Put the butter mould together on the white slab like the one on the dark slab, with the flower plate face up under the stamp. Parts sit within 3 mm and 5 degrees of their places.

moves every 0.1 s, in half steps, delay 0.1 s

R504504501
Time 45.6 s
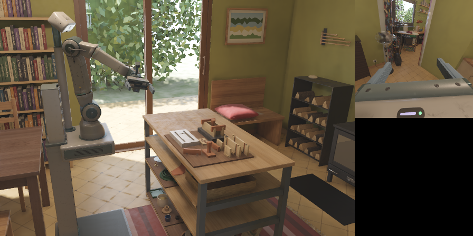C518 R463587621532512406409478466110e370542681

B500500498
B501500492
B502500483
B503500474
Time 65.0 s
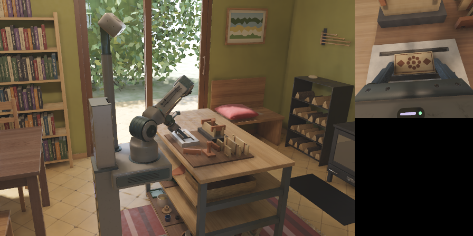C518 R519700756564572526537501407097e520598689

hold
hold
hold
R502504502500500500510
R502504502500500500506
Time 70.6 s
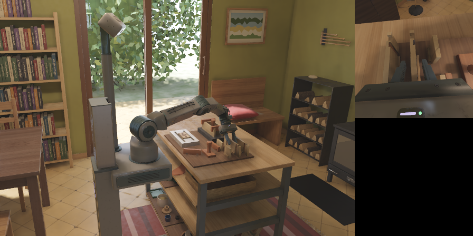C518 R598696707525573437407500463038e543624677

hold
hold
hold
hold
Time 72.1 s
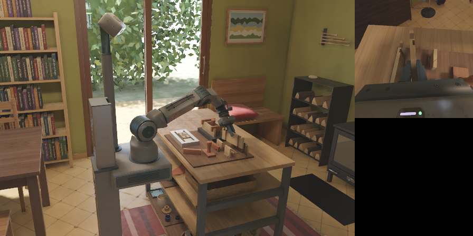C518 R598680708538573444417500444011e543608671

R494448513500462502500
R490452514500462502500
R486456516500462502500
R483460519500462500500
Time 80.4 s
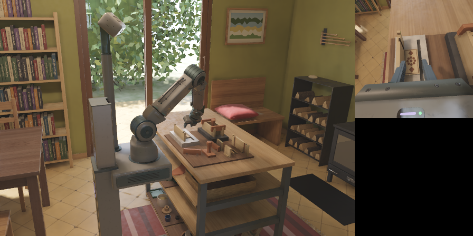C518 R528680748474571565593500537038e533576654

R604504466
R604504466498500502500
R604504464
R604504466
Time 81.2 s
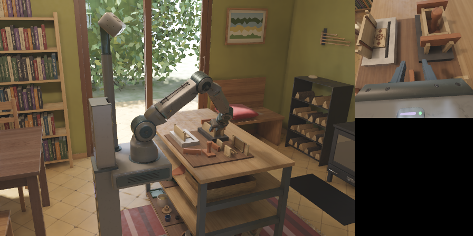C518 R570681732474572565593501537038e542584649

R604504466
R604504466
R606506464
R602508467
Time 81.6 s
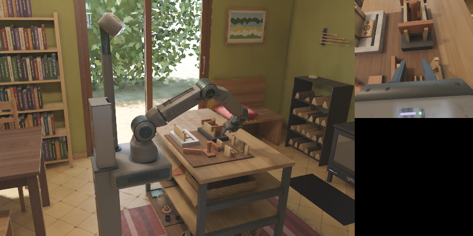C518 R591682725474572565593501537038e548593648

R589510475
R572512481
R553516488e497498496
R535518493
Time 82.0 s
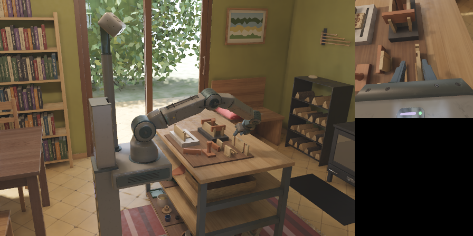C518 R608684718474572564593501537038e555608648

hold
R510506502
hold
hold
hold
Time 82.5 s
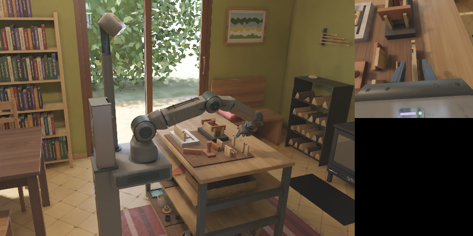C518 R609685718474572565593501537038e555610648

hold
R508504503
hold
hold
R508504503
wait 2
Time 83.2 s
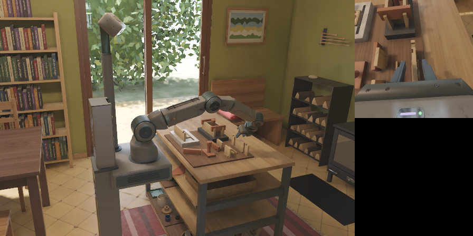C518 R609685718474572565593501537038e555611648

R508510501
R508520501502502498500
R508532501
R506538501
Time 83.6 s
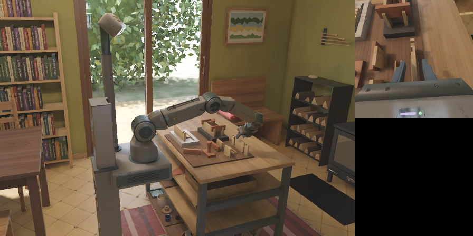C518 R610688717475572565593500536038e555611648

R508536503
R508530503
R508522503
R507516503
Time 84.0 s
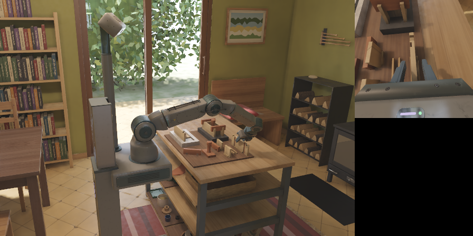C518 R610694717475572565593499536038e556615648

R507510503
hold
hold
R508504503500500500462
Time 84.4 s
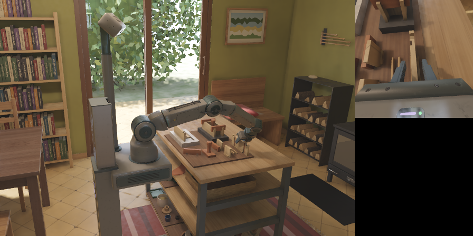C518 R609695717475572565593499536038e556616648

hold
hold
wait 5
R508486503
R507468503
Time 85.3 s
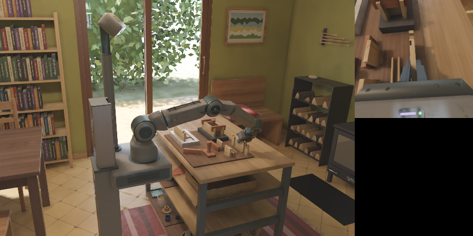C518 R610695717475572565593499536011e556616648

R505448503
R501436506
R492420511
R476410518
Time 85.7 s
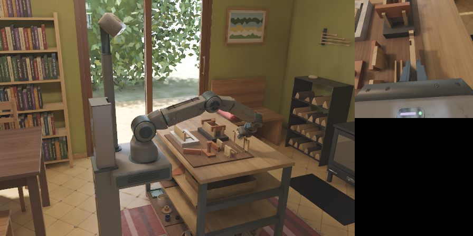C518 R609685718475572565593499536011e555609648

R457414527498500500500
R441428535
R428448543e434388492
R418464547e434398492
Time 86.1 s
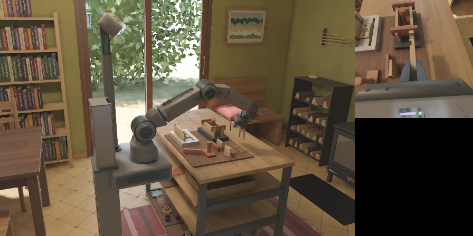C518 R600668723476572565593499536011e547592649

R414482549498498500500e433410498
R411494552
R411504552
R410508550498500500500
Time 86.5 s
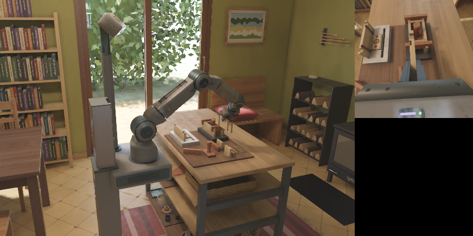C518 R581663733475573564593500537011e538580651

R410514550
R411518552
R411520552
R411518552498500500500
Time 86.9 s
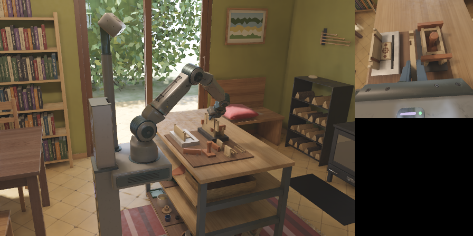C518 R561665743475574563593500536011e530574656

R413520551
R413522551
R416532549500500498500
R422542546
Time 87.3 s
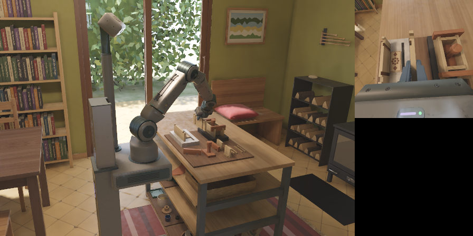C518 R540670755475574562593500536011e523572663

R439554535
R461556524
R482548513
R493536507498500500500
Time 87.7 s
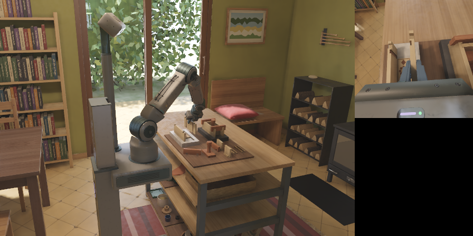C518 R528679761476575562593500536011e523576667

R501520504
hold
hold
hold
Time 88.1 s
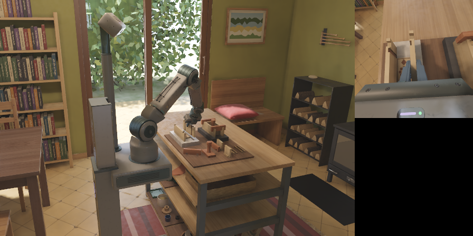C518 R527684761476575561593500536011e525578669

hold
hold
hold
R503500504
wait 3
R502504502
R502508502
R503512504
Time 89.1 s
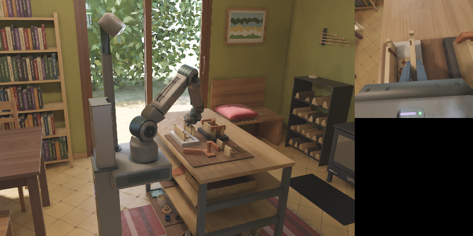C518 R527684761476575561593500536011e525579669

R503514504
R502514502
R502512502
R500510502
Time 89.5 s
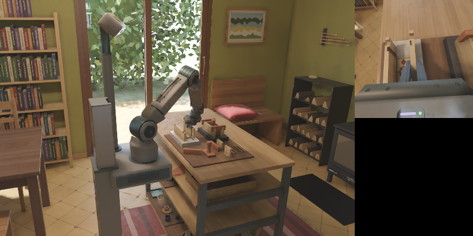C518 R527686762476575561593500536011e526580670

hold
R501506504502500502500
R503508506
R505510503505500503500
